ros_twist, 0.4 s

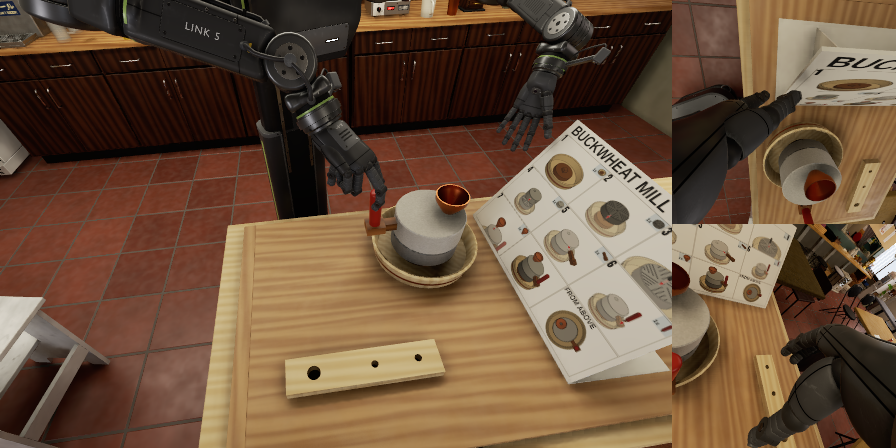R 553 -129 290, 0 -1 -100, 91 42 0, 78, tips 12 -6 104, 20 85 105, 5 84 105, -9 34 56, -18 33 50. L 527 303 267, 41 -87 -28, 12 -25 96, 40, tips 58 -74 73, 29 -122 79, 5 -131 83, -19 -123 80, -41 -103 70. Base. Camera 894 -334 633, -62 31 -73, 47 88 -2

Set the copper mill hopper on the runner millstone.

right_twist: {linear: {x: 0.002, y: -0.001, z: 0.001}, angular: {x: 0.00, y: 0.00, z: 0.00}}
right_gripper: {position: 0.078}
right_thumb: {thumb_x: 0.000, thumb_y: 0.000, thumb_z: 0.000}
right_index: {index_x: 0.000, index_y: 0.000, index_z: 0.000}
right_middle: {middle_x: 0.000, middle_y: 0.000, middle_z: 0.000}
right_ring: {ring_x: 0.000, ring_y: 0.000, ring_z: 0.000}
right_little: {little_x: 0.000, little_y: 0.000, little_z: 0.000}
left_twist: {linear: {x: 0.001, y: 0.001, z: -0.001}, angular: {x: 0.00, y: 0.00, z: 0.00}}
left_gripper: {position: 0.040}
left_thumb: {thumb_x: 0.000, thumb_y: 0.000, thumb_z: 0.000}
left_index: {index_x: 0.000, index_y: 0.000, index_z: 0.000}
left_middle: {middle_x: 0.000, middle_y: 0.000, middle_z: 0.000}
left_ring: {ring_x: 0.000, ring_y: 0.000, ring_z: 0.000}
left_little: {little_x: 0.000, little_y: 0.000, little_z: 0.000}
cmd_vel: {linear: {x: 0.000, y: 0.000}, angular: {z: 0.000}}
